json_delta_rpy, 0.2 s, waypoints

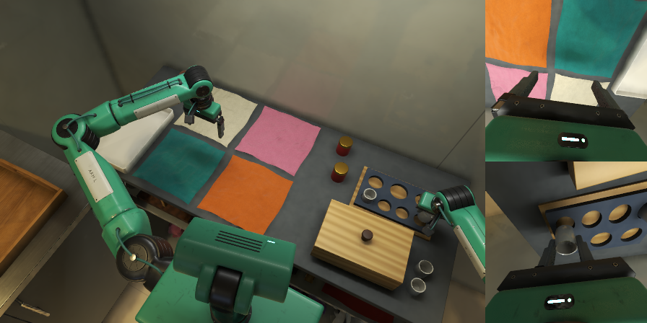R 652 -372 80, 32 0 -95, 0 100 0, 41. L 544 384 187, 0 0 -100, 0 100 0, 110. Base. Camera -57 -93 1132, 48 27 -84, 48 -88 -1

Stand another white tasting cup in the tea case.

{"right": {"position": {"x": -2.9, "y": 1.1, "z": -10.0}, "rotation": {"roll": 0.2, "pitch": 0.3, "yaw": 0.1}, "grip": 0.31}, "left": {"position": {"x": -0.1, "y": 0.7, "z": -0.3}}, "base": {"forward": 0.4, "left": 0.0, "turn_left": 0.0}}
